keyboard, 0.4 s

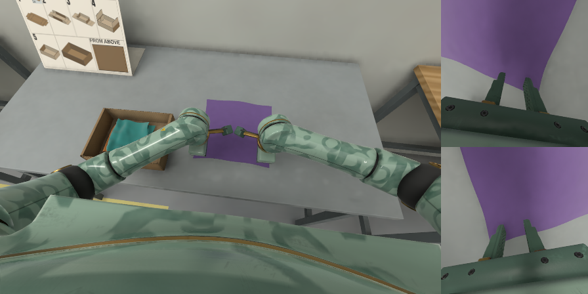R 138 582 288, 3 96 28, 10 -28 95, 34. L -58 582 314, 4 95 31, -10 31 -94, 34. Base. Head 7 63. Camera 1399, 0 89 45, 100 0 0

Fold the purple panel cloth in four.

R> d11 r3 w29 k5 e1 j1 L> d2 r3 w31 k6 e1 j1
